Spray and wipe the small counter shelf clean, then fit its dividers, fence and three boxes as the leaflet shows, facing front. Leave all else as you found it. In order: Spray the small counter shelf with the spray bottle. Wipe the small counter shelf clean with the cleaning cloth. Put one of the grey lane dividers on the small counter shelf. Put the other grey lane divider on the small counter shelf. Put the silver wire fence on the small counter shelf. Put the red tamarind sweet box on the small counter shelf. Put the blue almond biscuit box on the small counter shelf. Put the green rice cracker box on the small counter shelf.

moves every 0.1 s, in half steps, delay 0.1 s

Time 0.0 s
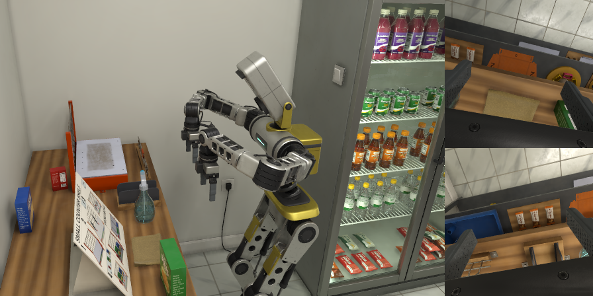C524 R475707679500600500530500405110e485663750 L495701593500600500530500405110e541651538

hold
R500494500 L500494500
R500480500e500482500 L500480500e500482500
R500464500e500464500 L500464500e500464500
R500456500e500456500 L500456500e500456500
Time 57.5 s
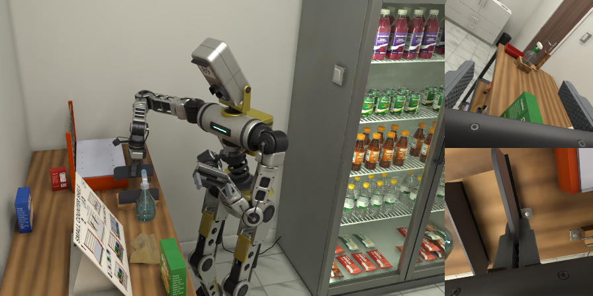C524 R409722670486599496471500596003e419662746 L502681560516506401410460483104e539733610

R432480581
R432492583
R431498584
R430500586
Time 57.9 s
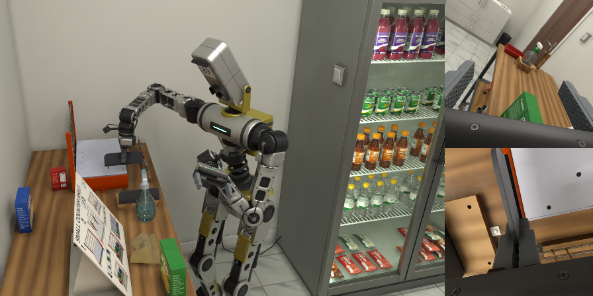C524 R396718685486599496471500596003e428659755 L502681560516506401410460483104e539733610

R432500585e532500526
R431500584
R431500584
R432500585
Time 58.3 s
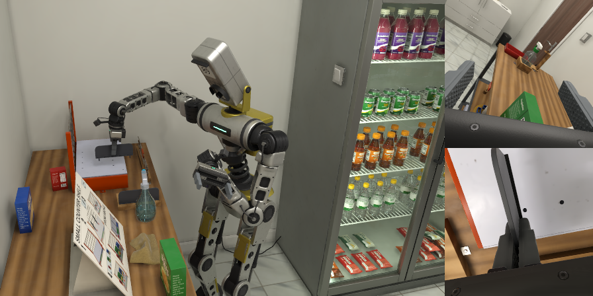C524 R381718704486599495471500596003e435658761 L502681560516506401410460483104e539733610

R431500584
R431500584
R431500584
R432500583
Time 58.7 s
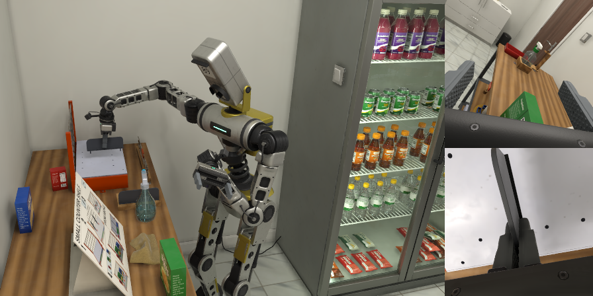C524 R366718723487599496471500596003e435657761 L502681560516506401410460483104e539733610

R439506575
R450516563
R468530538
R484536515
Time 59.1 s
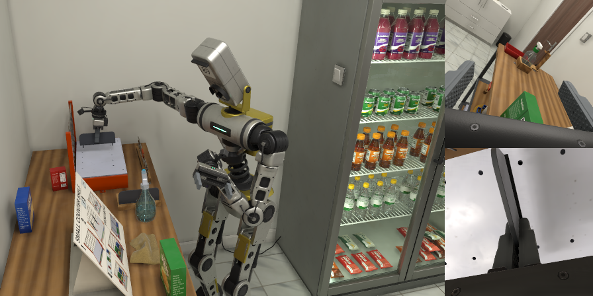C524 R352721741486599495471500596003e429658756 L502681560516506401410460483104e539733610

R496524503
hold
R501500498
hold
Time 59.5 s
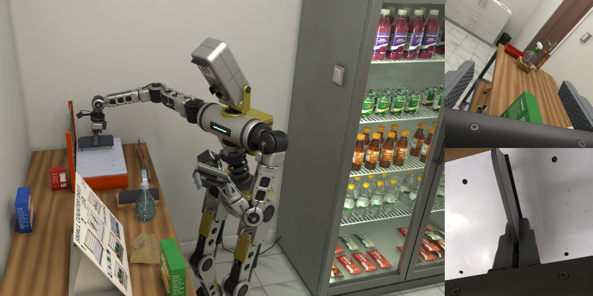C524 R351725742486599496471500596003e428659756 L502681560516506401410460483104e539733610

hold
hold
R500508500
R501518498
R501522498
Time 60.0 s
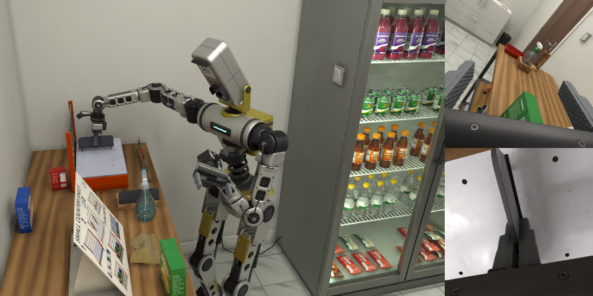C524 R351726741486599496471500596003e428659756 L502681560516506401410460483104e539733610

R500520500
R500518500
R500516500
hold
